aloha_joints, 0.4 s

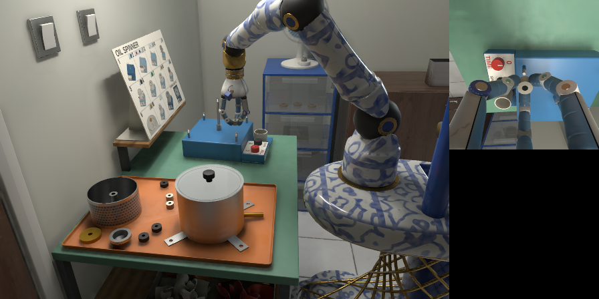R joints -18 34 -60 102 33 64 -19, 459 -201 154, 0 0 -100, 83 -56 0, 16, tips 0 -15 146, 15 8 146, -14 9 145. Torso joints 451. Base. Camera 280 899 594, 18 -88 -44, -98 -18 -4
[-0.311, 0.593, -1.056, 1.779, 0.573, 1.115, -0.339, 0.11, 0.000, -0.015, 0.146, 0.015, 0.008, 0.146, -0.014, 0.009, 0.145, 0.451, 0.000, 0.000, 0.000]

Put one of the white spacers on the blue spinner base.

[-0.302, 0.602, -1.043, 1.795, 0.585, 1.089, -0.351, 0.01, 0.000, -0.005, 0.142, 0.000, 0.000, 0.138, -0.003, 0.003, 0.140, 0.451, 0.000, 0.000, 0.000]
